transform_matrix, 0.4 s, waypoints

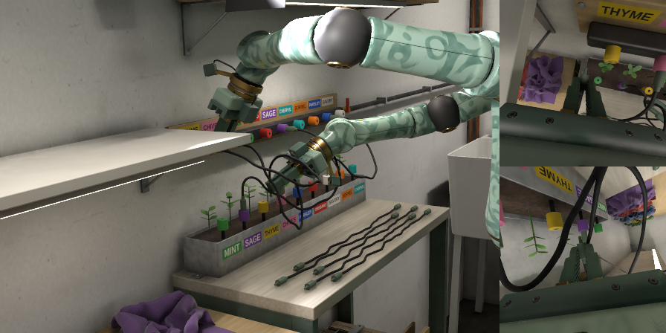R 595 163 1026, 44 77 -46, -87 49 -2, 12. L 610 349 1146, 45 15 -88, 0 -99 -17, 12. Base. Camera -202 1384 1362, 57 -80 -20, -82 -57 -4
right matrix: -0.211 -0.872 0.442 0.595 -0.412 0.489 0.768 0.163 -0.886 -0.020 -0.463 1.026; gripper: 0.012
left matrix: 0.892 0.004 0.451 0.610 -0.073 -0.986 0.153 0.349 0.445 -0.169 -0.879 1.146; gripper: 0.012
base: 0.000 0.000 0.000

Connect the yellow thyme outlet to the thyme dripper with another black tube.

right matrix: -0.211 -0.871 0.443 0.626 -0.412 0.490 0.768 0.148 -0.886 -0.020 -0.462 1.018; gripper: 0.000
left matrix: 0.893 0.003 0.451 0.618 -0.074 -0.985 0.153 0.314 0.445 -0.170 -0.879 1.138; gripper: 0.000
